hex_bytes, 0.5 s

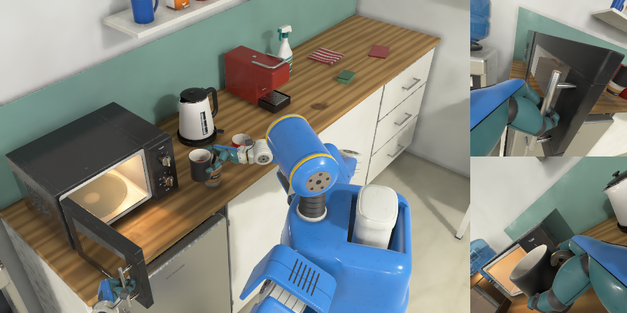R -146 1073 1321, -77 17 -62, -63 0 78, 70, tips 15 5 124, 20 90 125, 4 91 125. L -329 1136 854, 54 54 64, 76 0 -64, 0, tips 14 -44 123, 21 -49 125, 4 -45 124. Base. Camera 2171, -2 62 79, 100 3 0

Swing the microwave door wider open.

8008008008008008006C38008008008008008008008008008057FC811800800800FFF7EF8338228037CA81A7FF7E3811800800800
